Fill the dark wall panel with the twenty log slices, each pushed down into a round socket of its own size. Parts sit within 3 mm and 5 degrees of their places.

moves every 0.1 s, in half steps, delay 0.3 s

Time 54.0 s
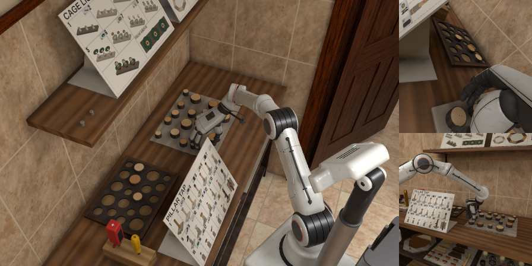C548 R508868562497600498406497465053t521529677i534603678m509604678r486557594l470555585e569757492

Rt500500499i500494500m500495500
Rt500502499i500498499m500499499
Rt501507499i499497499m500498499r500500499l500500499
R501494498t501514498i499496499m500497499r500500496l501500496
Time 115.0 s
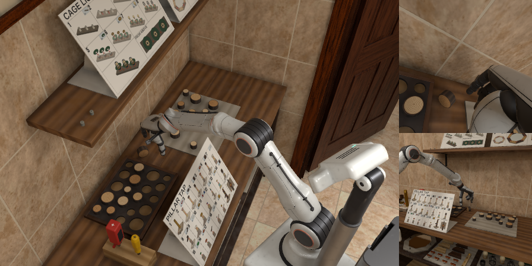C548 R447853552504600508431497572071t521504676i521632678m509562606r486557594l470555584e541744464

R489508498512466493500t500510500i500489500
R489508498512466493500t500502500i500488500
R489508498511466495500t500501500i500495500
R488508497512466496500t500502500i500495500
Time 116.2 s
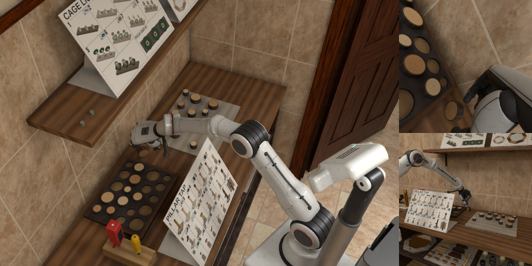C548 R439860552500592539400498506038t522525676i522606678m509561605r486558593l470556584e539749468

R499514497514466504500
R502514501514468504500
R503514499511470505500
R503512499508476506500
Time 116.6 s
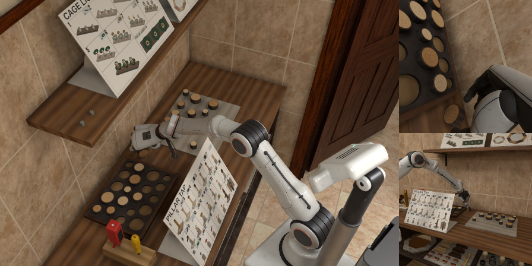C548 R437863552489587547402498481040t521524677i522608678m509562606r486557594l469555585e540751470

R504508501507482504500
R504504501503488502500
hold
hold
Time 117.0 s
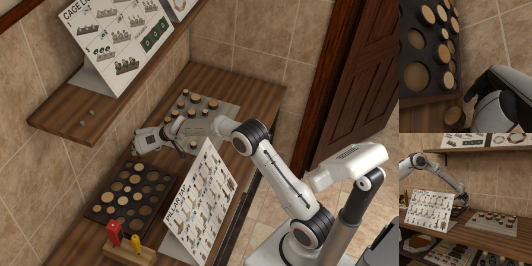C548 R437866552475582551408497460040t521524677i522608678m509562606r486557594l469555585e541754474

R500500500t500501500i500499500
R498512506t500506500i500495500
R494524513
R493532517t500505500i500495500
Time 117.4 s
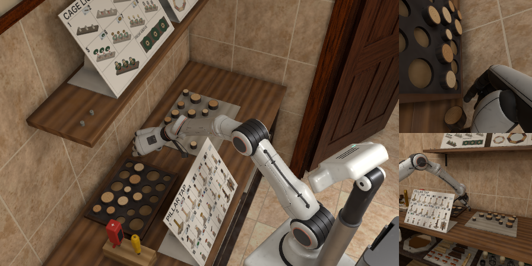C548 R437866553474582551409497458040t521524677i522608678m509562606r486557594l469555585e541754474

R493528517502500501500t500505500i500495500
R496516509i500495500
Rt500499500i500499500
R503496499t500503499i500495499m500500499r500500499l501500499
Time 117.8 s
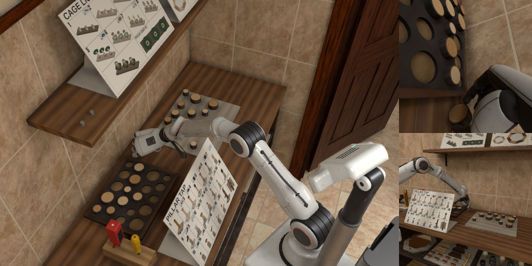C548 R435872555474582550409497458032t522530677i522603678m509562606r486557594l469555585e539760477

Rt501508498i501491498m500499495r500500496l501501496
Rt501513498i501488498
R501494498i501489498m500500495r500500496l501501496
R501478498t501512498i501488498m500500495r500500496l501501496
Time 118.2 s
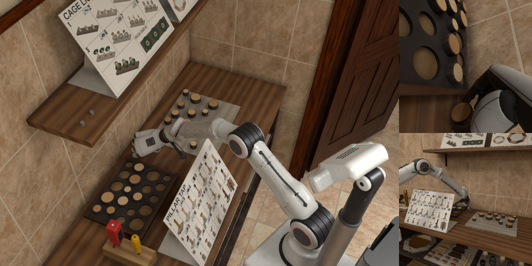C548 R435873556474582551409497458029t522531676i522601678m509562604r486557593l470556583e539762478

R503460499r500500496
R503450499t500512498m500500496r500501496l500501497
R503452499m500500496r500501496l500501497
R501452498
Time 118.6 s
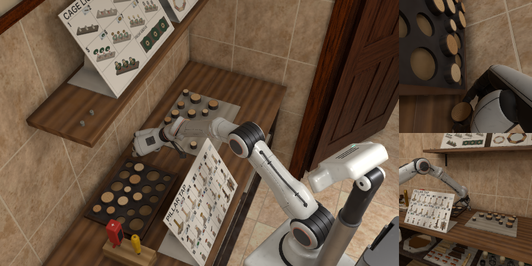C548 R434870556474582551409497458028t522532676i522600678m509562598r486557588l470557579e539761477

R506456499498502499500t501512498m500500496r500501496l500501497
R518470505492508497500
R535488512486512493500m500501497r500501497l500501497
R545496516481516492500
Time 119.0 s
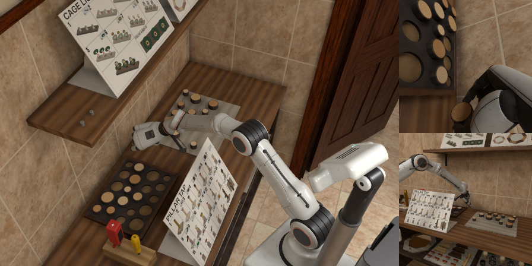C548 R435860556474582551409497458028t521532676i522600678m509561594r486558584l470558575e541756475

R545494516480516494500m500502498r499502498
R542494513482516495500
R545496516483516493500
R543498515482516495500
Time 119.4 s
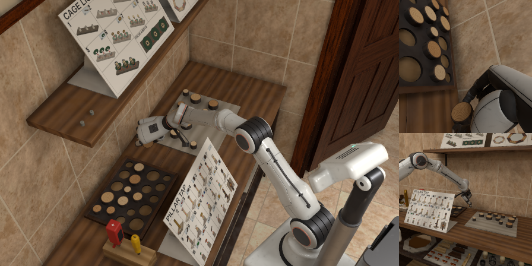C548 R442858559482588544405497468028t521532676i522600678m509562590r486559580l469559572e544753475

R543496515482516495500
R545496516482516495500
R545496516481516497500
R545498516482516498500
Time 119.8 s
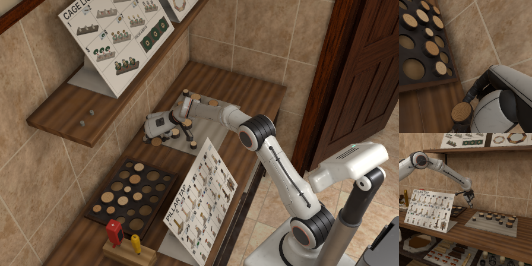C548 R452858561490594533402496480029t521532676i522600678m509564589r486560580l469559572e547752477

R545498516482516498500
R545496516481516499500
R545496516481516499500
R545498516481516499500
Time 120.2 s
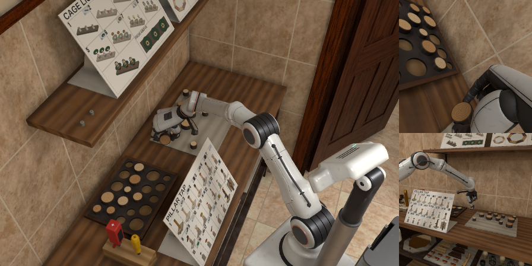C548 R463858565495598519400496494029t521532676i522600678m509564589r486560580l469559572e551753481

R546498514481516499500
R547498517480516501500
R545496516482516502500
R548498515482516502500
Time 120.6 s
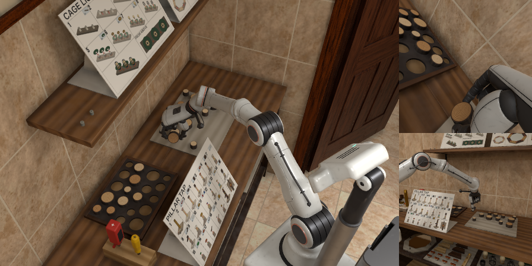C548 R472858568497600505400496507029t521532676i522600678m509564589r486560580l469559572e555754484

R548498515482516502500
R548500515482516502500
R548500515481516504500
R548498515482516505500
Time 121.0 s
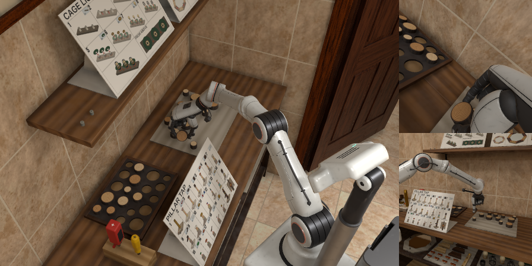C548 R482858571494599491402496520029t521532676i522600678m509564589r486560580l469559572e560756488

R546498514482516505500
R546500514482516505500
R549500513482516505500
R549498513483516508500
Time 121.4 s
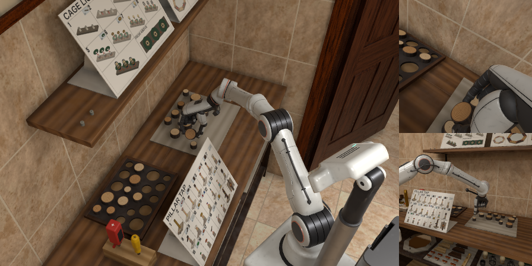C548 R492858573489597479405496532029t521532676i522600678m509564589r486560580l469559572e566758492

R550498515483516508500
R549502513483516508500
R547502512484516509500
R549500513484516509500
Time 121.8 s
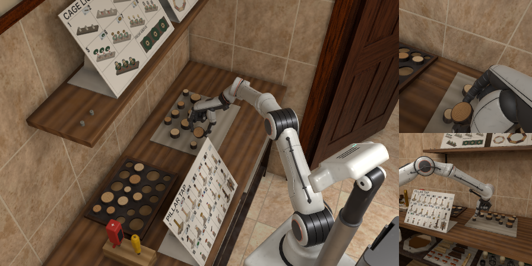C548 R501858576482593469410497543029t521532676i522600678m509564589r486560580l469559572e570760494

R550498512484514509500
R550500512483514510500
R545506511484516509500
R529524507491510506500
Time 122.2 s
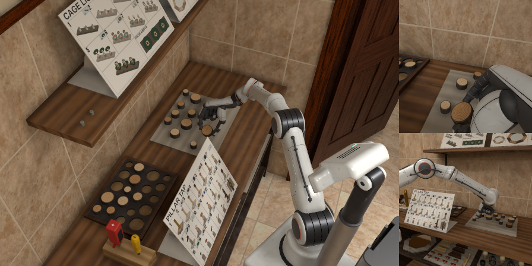C548 R511858579472587461416497554029t521532676i522600678m509564589r486560580l469559572e577762497

R508542498
R499552497
R499548497
R499534497
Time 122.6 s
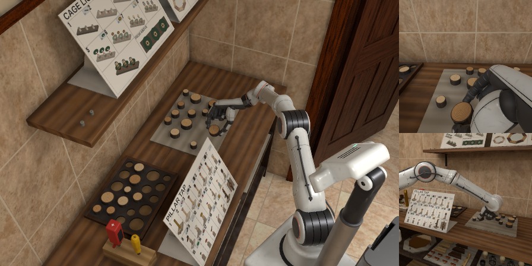C548 R518863581463582456421497561029t521532676i522600678m509564589r486560580l469559572e582768500

R499520497
R500510500
R501510498
R499508497
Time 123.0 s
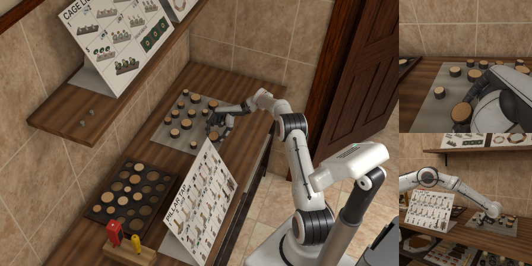C548 R518871581463582456421497561029t521532676i522600678m509564589r486560580l469559572e582773502

R499506497
hold
hold
hold
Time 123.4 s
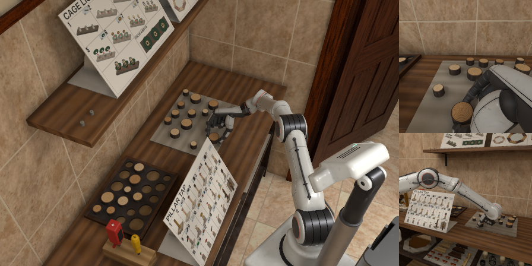C548 R518874581463582456421497561029t521532676i522600678m509564589r486560580l469559572e582774503

Rt500506499i500494499
R499496497t499500500i500499500
R499494497t500499500i500501500
R499494497t500498500i500502500
R501494498t500498500i500502500
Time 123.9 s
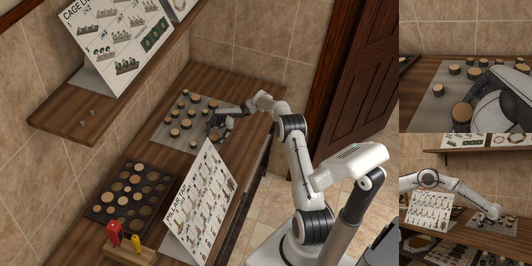C548 R518874581463582456421497561029t521532676i521600678m509564589r486560580l469559572e582774503

R501492498t500498500i500503500
R507482504t500495500i500506500m500499506r500500504l501498504
R511474509m500499508r500498505l500498505
R513468513m500500508r501496506l501497509
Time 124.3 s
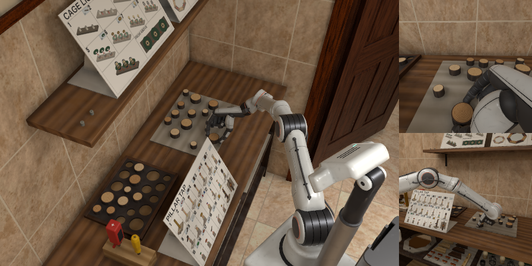C548 R518873581463582456421497561033t521529677i521603678m509564589r486560580l469559572e582774502

R512470511m500500508r500498507
R507474504506500494500m500499507l500500504
R499478497514502490500m500499506r500501505l500500503
R496472492520502485500r500500503
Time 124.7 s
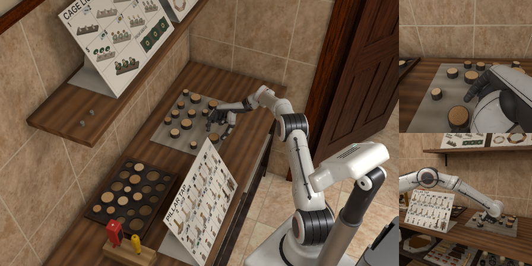C548 R520868583463582456421497561040t521525677i521609678m509563598r486557586l469556579e583773502

R495468489525502481500m500500502r500500503
R493468488527502477500r500500502l501500502
R493470488527502477500
R490470486527502477500r500500501
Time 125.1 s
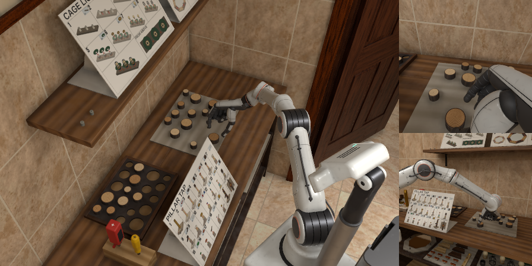C548 R521862584471591469422497562039t521525677i521609678m509562605r486557592l469556583e581759496

R490472483526502479500
R487480479525502481500
R486490478522502481500
R486496481517502485500
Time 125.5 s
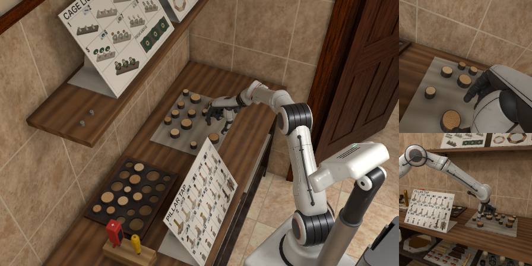C548 R520857583484598486422497563039t521525677i521609678m509562605r486557594l470556585e579747488

R490498486511500491500
R496498492506500494500
hold
R499498497
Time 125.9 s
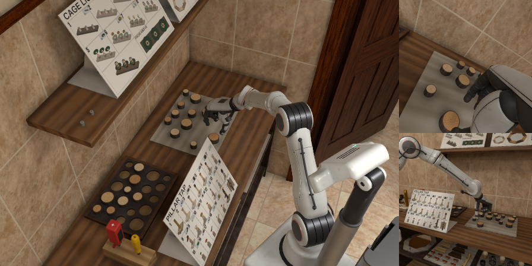C548 R517855580496600501423496564039t521525677i521609678m509562605r486557594l470556585e574737478

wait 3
Rt500498500i500502500m500500501
Rt500490502i502512502m499501516
Rt500476502i506526502m498520549
Rt500467500i509528501m498552566
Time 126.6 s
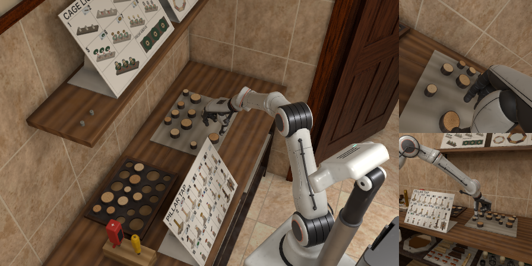C548 R517856579498600502423497564039t521525677i521609678m509562605r486557594l470556585e574737477

Rt501475498i508523498m501582552
R501498498t500483497i507515497m502558525
Rt500492498m502533502
Rm501514499
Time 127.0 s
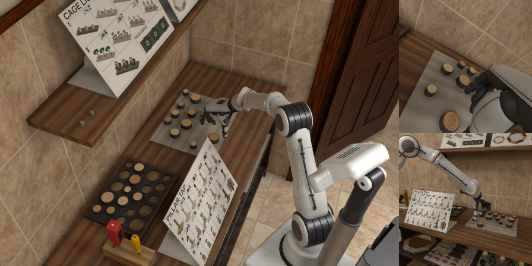C548 R517856579498600502423497564099t521496678i529637680m507594667r486557594l470556585e574737477

hold
hold
hold
R501516498t500505501i500492501m500494500
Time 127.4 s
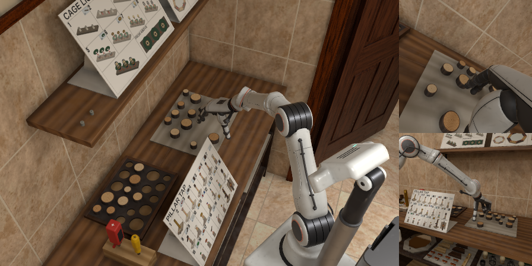C548 R517856579497600502423497564136t521485675i534648677m509646678r486557594l470556585e574737477

R502534501t500511502i500486501m500488500
R502542501t500514501i500487500m500488500
R502536501500502500500t500513500i500489500m500488500
R501520498t500510500i500489500m500488500
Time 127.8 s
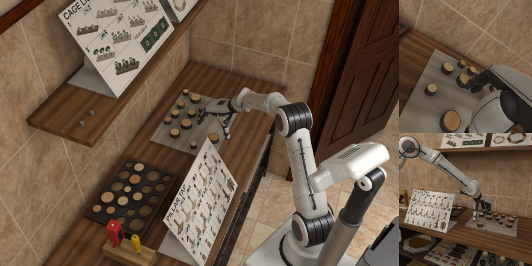C548 R517858579498600502423497564136t521487676i534643678m509646678r486557594l470556585e574737478

R501506498t500511500i500488500m500488500
Rt500512500i500489500m500488500
Rt500511500i500488500m500488500
Rt500510500i500488500m500488500
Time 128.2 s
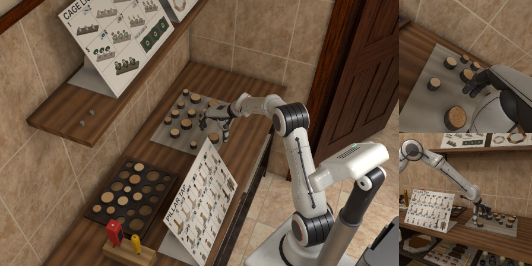C548 R518865580498600502424497564100t521505677i534624678m509627678r486557594l470556585e573741481

Rt500510500i500490500m500488500
Rt500510500i500495500m500495500
Rt500498500i500499500m500499500
Rt500501500i500497500m500498500r500500499l500500499
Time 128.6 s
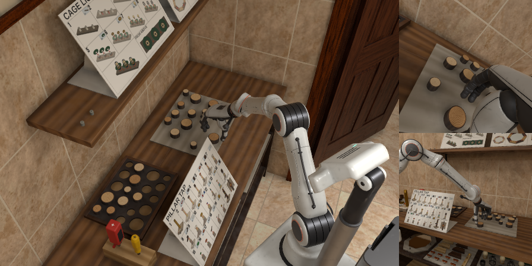C548 R518865580498600502424497564075t521517677i534611678m509614678r486557594l470556585e573741481

R501500498t500501500m500497500r499500500
R499514497t500505500i500495500m500495500r499500500
R499530497t500505500i500495500m500495500r500500501
R499530497t500505500i500495500m500495500l501500500
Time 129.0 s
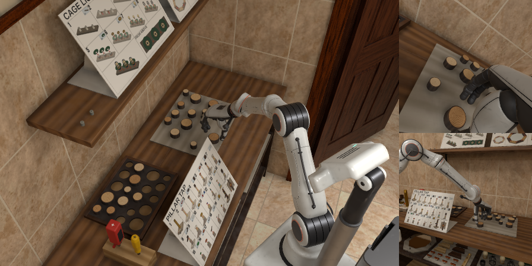C548 R518865580498600502424497564065t521522677i534606678m509609678r486557593l470556584e573741481

R501522498t500505500i500495500m500495500
R500508500502500501500t500505500i500495500m500495500
Rt500505500i500495500m500495500
R501498498t500505500i500495500m500495500
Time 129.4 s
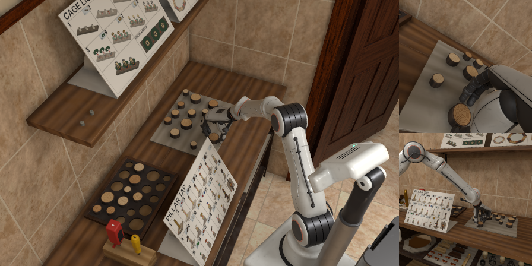C548 R517871580498600502423497564053t522528677i534600678m509603678r486557594l470556584e572743483

Rt500500499i500499500m500495500
R501494498t500505499i500497499m500498499r500500499
R501472498t500511498i499495498m500497498r500500496l500500497
R498448496t501516498i499494499m500496498
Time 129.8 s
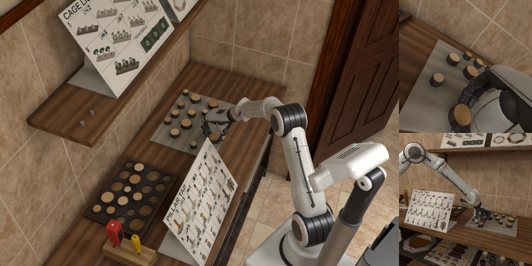C548 R517871580497600502424497564047t521529677i534597679m509598678r486557594l470556584e572744484

R482440495500504500500r500500496l501500496
R460448492498508499500i499493499m500494499r500500496l501501496
R431454488498510499500m500494498r500500496
R409460482501512498500r500501496l501501497
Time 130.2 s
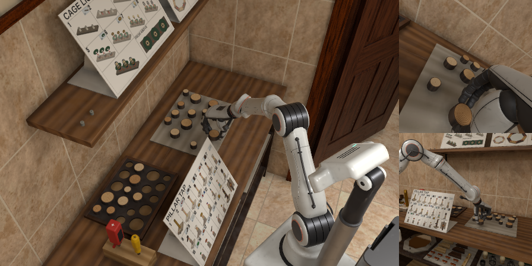C548 R517864580497600503424496565045t521531677i534597678m509598678r486557591l470556582e573741481

R397470474501510498500r500501496l500501497
R394480467501508498500
R397484463500508500500r499501496l500501497
R399486456502508501500
